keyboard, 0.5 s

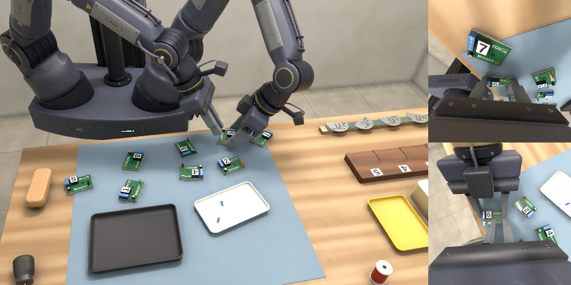R 28 584 710, 49 87 -9, -18 0 -98, 13. L 70 618 721, -51 85 11, -22 0 -98, 54. Camera 636, 2 67 75, 100 -4 0

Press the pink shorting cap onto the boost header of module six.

R> a48 r31 w9 L> a2 s6 e20 x11
